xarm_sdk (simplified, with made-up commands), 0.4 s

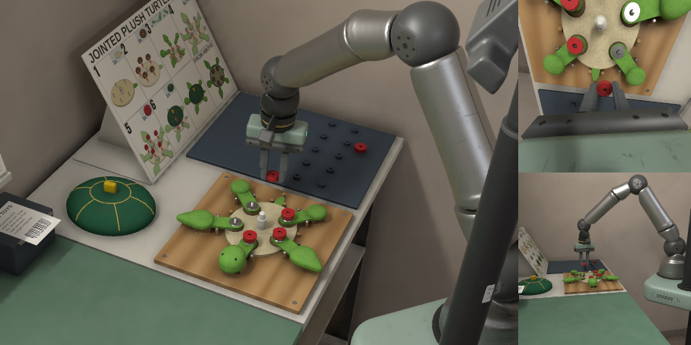R 509 184 67, 0 0 -100, 54 84 0, 25. Base. Camera -707 787 1104, 72 -34 -61, -38 -92 6
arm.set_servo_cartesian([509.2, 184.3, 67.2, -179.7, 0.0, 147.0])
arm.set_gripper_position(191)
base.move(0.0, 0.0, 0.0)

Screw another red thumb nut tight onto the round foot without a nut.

arm.set_servo_cartesian([490.8, 223.3, 73.9, -180.0, -0.4, 180.2])
arm.set_gripper_position(1)
